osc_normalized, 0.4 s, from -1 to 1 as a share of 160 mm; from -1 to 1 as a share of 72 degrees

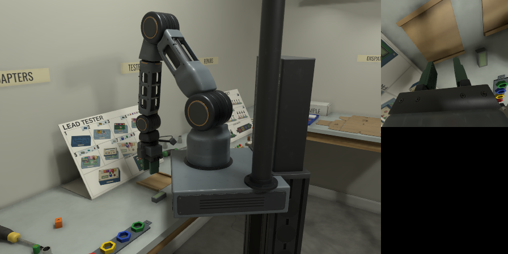R 259 -189 78, 0 -1 -100, -60 80 -1, 38. Base. Camera 184 841 540, -8 -96 -28, -100 8 -1

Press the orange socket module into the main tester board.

[0.468, 0.401, -0.006, 0.006, -0.006, -0.068, 0.20, 0.000, 0.000, 0.000]
